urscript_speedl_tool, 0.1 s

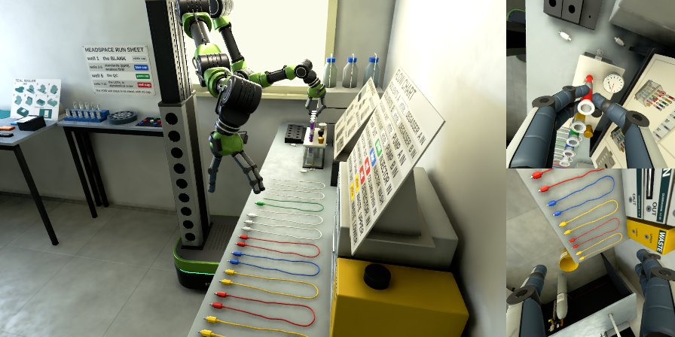R -64 434 719, 13 95 -29, 86 -26 -45, 126, tips 0 -75 146, 12 74 147, -12 74 147. L 296 543 1590, -2 100 -7, 100 2 -1, 2, tips 0 9 144, 12 -10 145, -12 -11 145. Base. Camera 757, -2 47 88, 100 3 0

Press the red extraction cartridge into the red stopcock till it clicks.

speedl(in_tool([0.002, 0.006, 0.004, 0.00, 0.00, 0.00]), a=5) # right
rq_move(0) # right
set_thumb([0.000, 0.000, 0.000]) # right
set_index([0.000, 0.000, 0.000]) # right
set_middle([0.000, 0.000, 0.000]) # right
speedl(in_tool([-0.001, 0.006, 0.003, 0.00, 0.00, 0.00]), a=5) # left
rq_move(244) # left
set_thumb([0.000, 0.019, 0.002]) # left
set_index([0.000, -0.019, -0.002]) # left
set_middle([0.000, -0.024, 0.001]) # left
set_base([0.000, 0.000, 0.00])
